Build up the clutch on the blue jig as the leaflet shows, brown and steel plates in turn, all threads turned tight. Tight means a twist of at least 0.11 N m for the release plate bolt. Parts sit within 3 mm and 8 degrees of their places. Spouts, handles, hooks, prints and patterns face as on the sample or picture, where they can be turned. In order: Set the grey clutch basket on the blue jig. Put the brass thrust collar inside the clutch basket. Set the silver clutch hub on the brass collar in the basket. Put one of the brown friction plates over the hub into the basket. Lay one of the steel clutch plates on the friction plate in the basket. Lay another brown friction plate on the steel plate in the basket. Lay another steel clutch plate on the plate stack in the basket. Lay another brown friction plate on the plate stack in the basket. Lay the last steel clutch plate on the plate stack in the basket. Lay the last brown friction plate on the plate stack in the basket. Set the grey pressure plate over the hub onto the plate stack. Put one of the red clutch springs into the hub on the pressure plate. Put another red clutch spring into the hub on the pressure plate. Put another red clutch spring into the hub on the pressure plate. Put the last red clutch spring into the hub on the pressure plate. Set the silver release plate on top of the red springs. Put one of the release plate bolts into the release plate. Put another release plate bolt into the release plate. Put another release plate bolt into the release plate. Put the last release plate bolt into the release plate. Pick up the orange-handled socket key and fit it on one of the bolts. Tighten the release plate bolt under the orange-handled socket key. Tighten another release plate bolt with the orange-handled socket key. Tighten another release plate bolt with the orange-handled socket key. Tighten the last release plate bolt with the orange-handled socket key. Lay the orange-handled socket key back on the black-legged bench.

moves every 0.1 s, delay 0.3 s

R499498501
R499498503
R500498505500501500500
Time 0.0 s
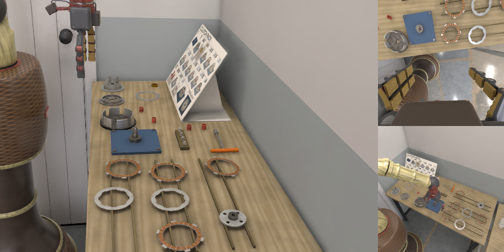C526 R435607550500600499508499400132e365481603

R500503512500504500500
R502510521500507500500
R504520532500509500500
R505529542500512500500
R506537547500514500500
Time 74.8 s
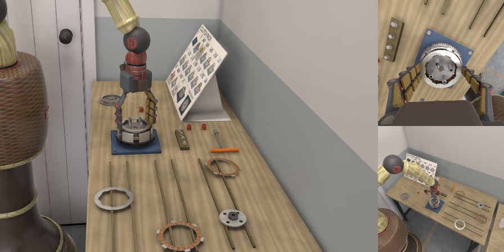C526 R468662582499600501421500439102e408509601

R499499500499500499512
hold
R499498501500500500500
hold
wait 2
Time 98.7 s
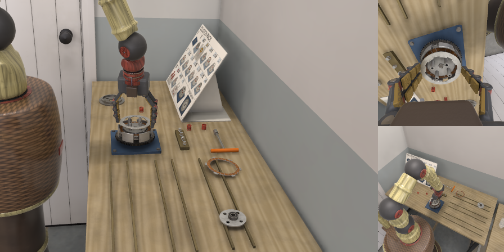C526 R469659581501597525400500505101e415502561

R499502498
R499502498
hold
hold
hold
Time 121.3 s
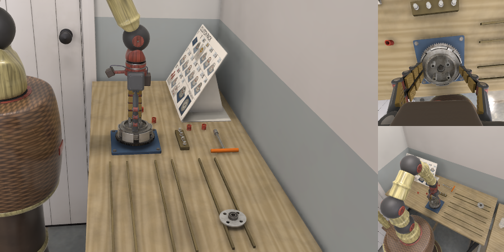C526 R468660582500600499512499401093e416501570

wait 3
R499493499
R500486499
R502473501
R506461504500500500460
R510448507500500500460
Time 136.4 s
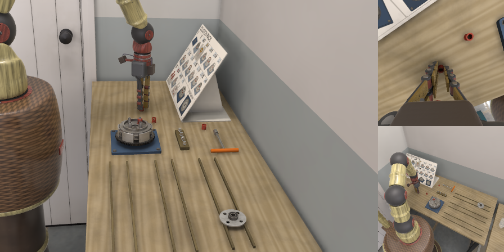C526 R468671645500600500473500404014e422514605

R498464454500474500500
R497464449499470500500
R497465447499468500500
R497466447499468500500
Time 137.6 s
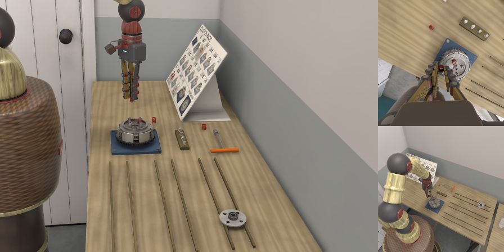C526 R464644592501600500574499433014e404492570

R499504496
Re490510496
hold
R499498499
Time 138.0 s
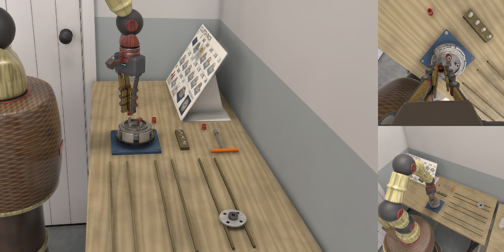C526 R464650586501600499582499443014e407494570

hold
hold
R499500499
R499501498
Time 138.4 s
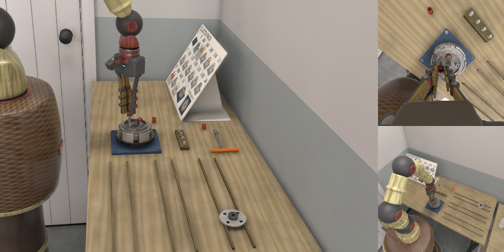C526 R463650586501600499582499443014e406495569

R498503498
R499504498
R499504499
R499503499
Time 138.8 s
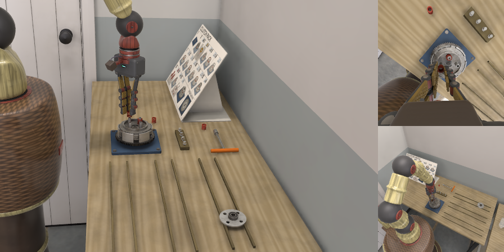C526 R463651586501600499582499443014e407496570

R499501499
hold
hold
R499500499
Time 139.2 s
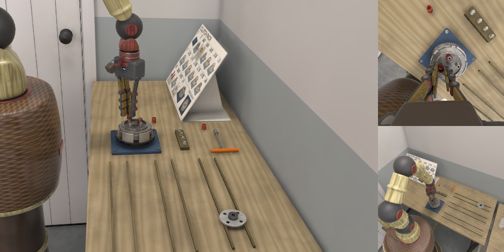C526 R463653585501600499582499443014e408496570

R499503499
R499506499
R499507499
R499506499
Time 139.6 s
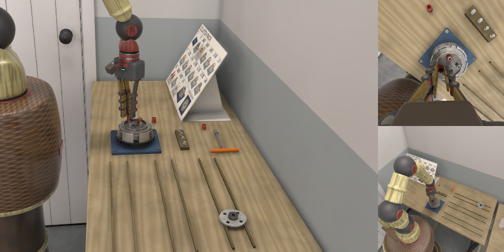C526 R463654585501600499582499443014e408497570

R499504499
hold
hold
hold
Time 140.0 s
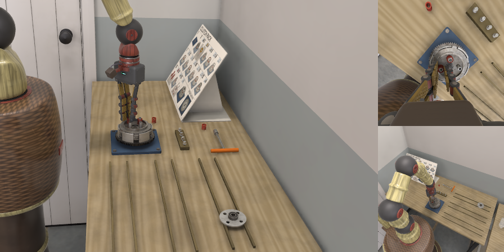C526 R463657586501600499582499443014e411498571

R499499499500500499510
R499499499500500499509
hold
hold
hold
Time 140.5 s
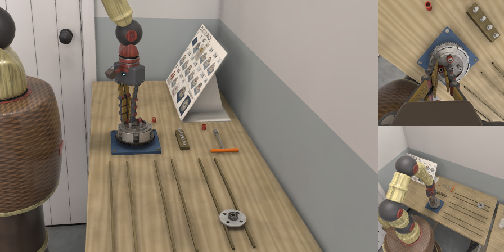C526 R463658585501600499582498443014e410499571

hold
hold
hold
hold
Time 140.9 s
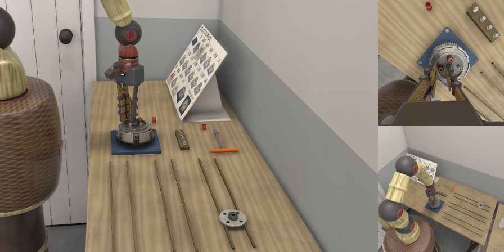C526 R463658585502600499582498443024e410499571

hold
R499494499
R500488499
R501482501501499500500
R501480505501496501506
R505483514500491501500
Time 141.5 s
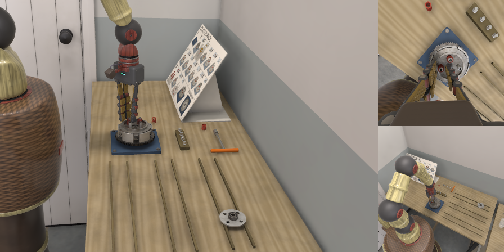C526 R463656586502600499582498443024e409497570

R511491525500486500500
R516505536500481500500
R519516544500476501500
R522523549500473501500
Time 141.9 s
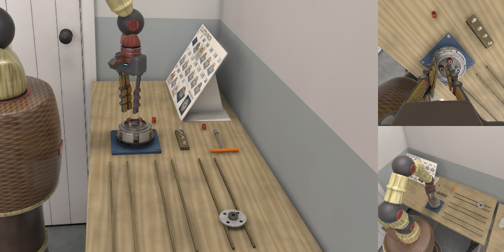C526 R466649591501600500588499453024e407495572

R522524549501472500500
R519522544501474500500
R515517537501479500500
R510512526502485499500
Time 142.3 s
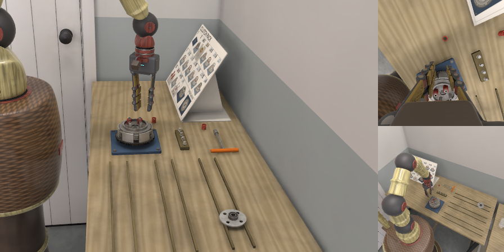C526 R476658611500600499599500487030e420505584

R506507516502490499500
R503502506
hold
hold
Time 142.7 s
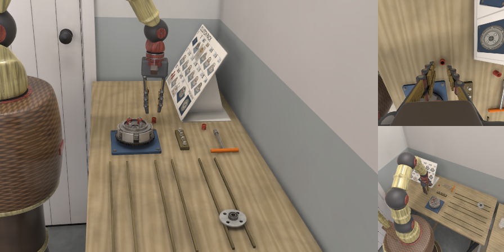C526 R481665623500600499599500511030e426511592

R499499499
R499499499500500500500
hold
R500499499
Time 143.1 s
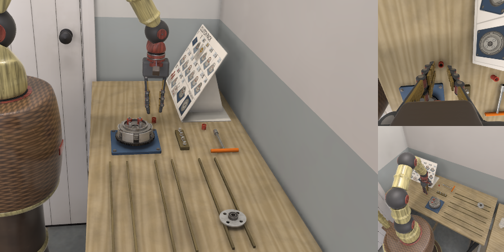C526 R482665623500600500599500512030e426512592

R499502499
R499506499
R499510499
R500513499
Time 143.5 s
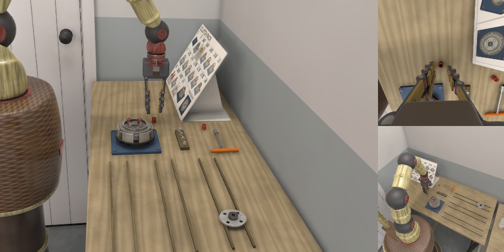C526 R482665623500600500599500512030e427512592

R499513499
R499511499
R499507499
hold
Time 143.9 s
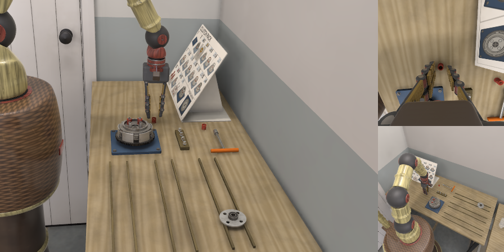C526 R482671624500600500599500512030e429516594

R499499499
R499498499500500500482
hold
hold
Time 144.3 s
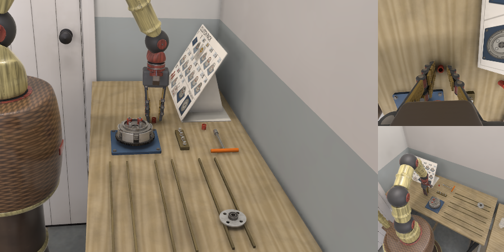C526 R482673623500600500599500512030e430517594

Re496506497
hold
hold
hold
hold
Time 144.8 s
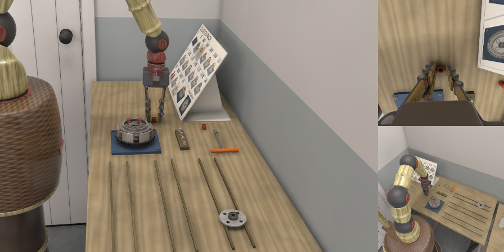C526 R482673624500600500599500512020e430518594

hold
R499499499500500500496
hold
hold
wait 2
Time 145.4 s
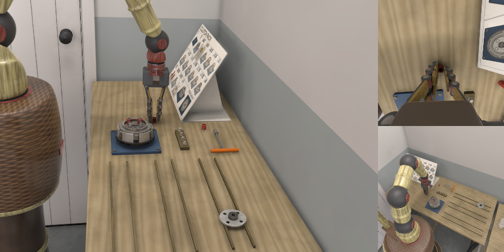C526 R482673624500600500599500512014e430518594

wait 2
R499494499
R499488497500499499500
R497478492501496499500
R494470484500492500500
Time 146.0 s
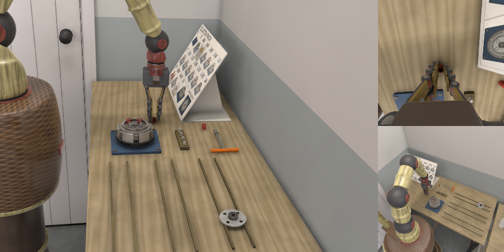C526 R482673623499600499599501512014e429518594

R491463473500487500500
R488459464500482500500e476473473
R485458456500478501500e471472468
R484459452499476501500
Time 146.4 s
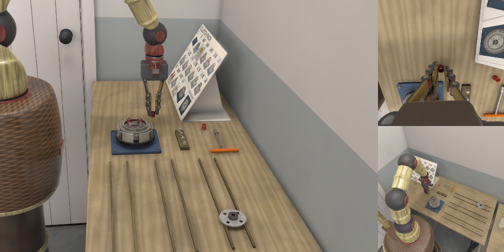C526 R480662618501600500597499523014e423509588

R483463451498475500500
R484470451498475500500
R484484453498475500500
R485499455499477501500
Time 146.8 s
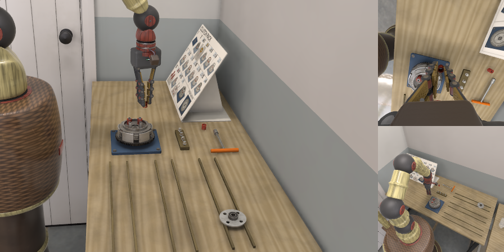C526 R473646599501600500585499553014e408497574

R487514463499481501500
R491520472499486500500
R494518483499491500500
R496512491499496500500
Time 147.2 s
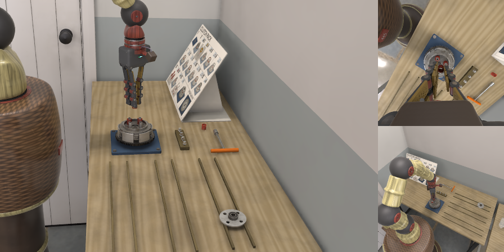C526 R467644582501600500564499577014e402494566

hold
hold
hold
R499499499
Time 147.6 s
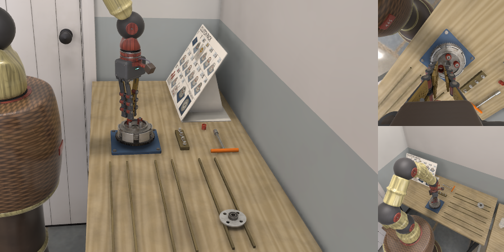C526 R465650577501600499557500582014e405496566

hold
hold
R499500499
R499501498
R499503498
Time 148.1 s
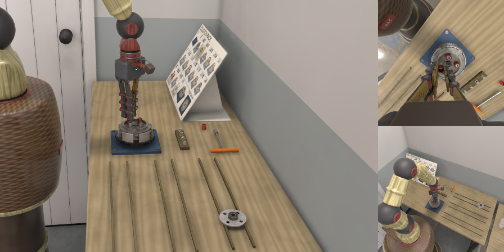C526 R465650577501600499557500582014e405496566

R500505498
R500505499
R500503499
hold
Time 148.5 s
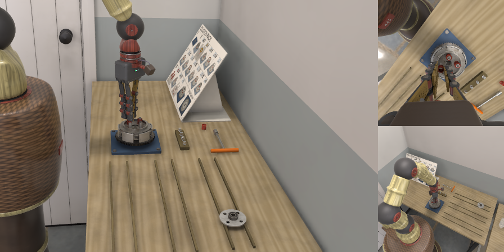C526 R465652577501600499557500582014e406497566

R499499499
hold
hold
R499500499
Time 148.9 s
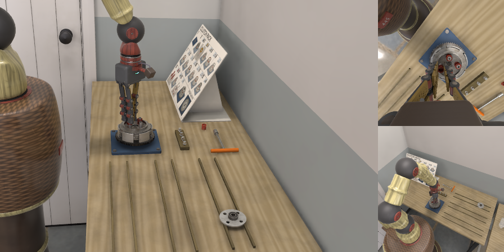C526 R465653577501600499557500582014e407497566

R499502499
R499506499
R499508499
R499507499
R500503499
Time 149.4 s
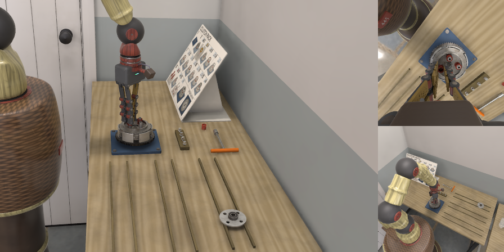C526 R465655577501600499557500582014e408498566

hold
R499499499
hold
hold
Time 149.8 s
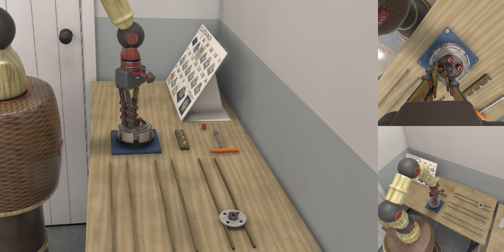C526 R465657577501600499557500582014e410499567

R499499499500500500510
R499499499500500500509
hold
hold
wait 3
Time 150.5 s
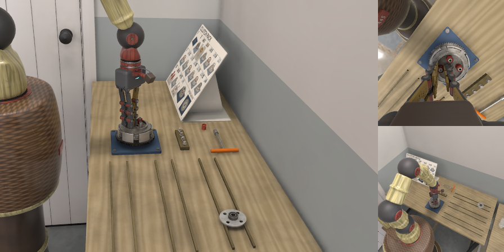C526 R465657577501600499557501582016e410499567

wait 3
R499494499
R499488499
R502481500500502500500
R506477503500504500506
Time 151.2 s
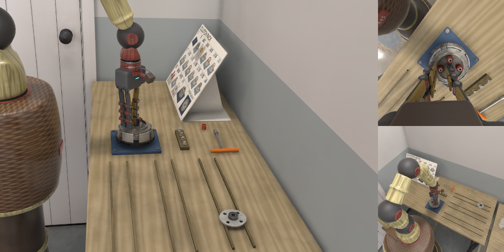C526 R465657577501600499557501582023e410499567

R515480509501510500500
R525487516501516500500
R537499523500524500500
R545508528500529500500
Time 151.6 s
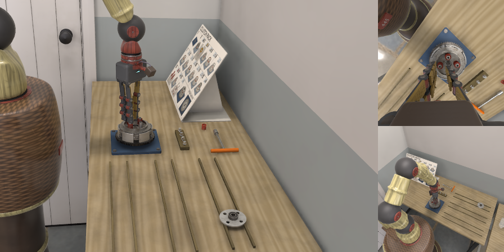C526 R467650578501600499560500580023e407496567

R550514531500532500500
R551515532501533499500
R550515532501534499500
R550514532501534499500
